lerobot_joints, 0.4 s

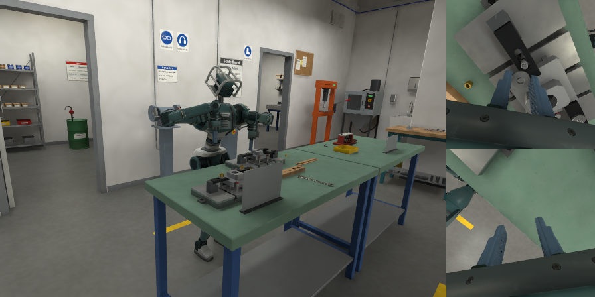R joints 111 85 -89 125 -75 107 -10, 318 -358 195, 0 0 -100, 79 -61 0, 44. L joints 89 -10 -80 69 -93 98 -63, 426 -135 129, -2 -1 -100, -62 78 0, 26. Torso joints 399. Base. Camera 1372 -1460 502, -65 73 -23, 74 67 3
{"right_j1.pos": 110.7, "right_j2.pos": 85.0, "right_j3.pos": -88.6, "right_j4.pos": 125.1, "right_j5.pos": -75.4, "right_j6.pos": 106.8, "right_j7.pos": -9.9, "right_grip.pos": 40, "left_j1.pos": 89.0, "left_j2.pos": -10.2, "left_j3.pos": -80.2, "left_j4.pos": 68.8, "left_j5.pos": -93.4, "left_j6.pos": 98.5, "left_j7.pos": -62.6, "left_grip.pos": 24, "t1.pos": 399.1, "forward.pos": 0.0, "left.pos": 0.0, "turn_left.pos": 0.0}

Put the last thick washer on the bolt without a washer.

{"right_j1.pos": 110.7, "right_j2.pos": 85.0, "right_j3.pos": -88.6, "right_j4.pos": 125.1, "right_j5.pos": -75.4, "right_j6.pos": 106.8, "right_j7.pos": -10.0, "right_grip.pos": 40, "left_j1.pos": 88.6, "left_j2.pos": -10.8, "left_j3.pos": -80.8, "left_j4.pos": 70.2, "left_j5.pos": -93.9, "left_j6.pos": 98.1, "left_j7.pos": -60.9, "left_grip.pos": 1, "t1.pos": 399.1, "forward.pos": 0.1, "left.pos": -0.1, "turn_left.pos": 0.0}
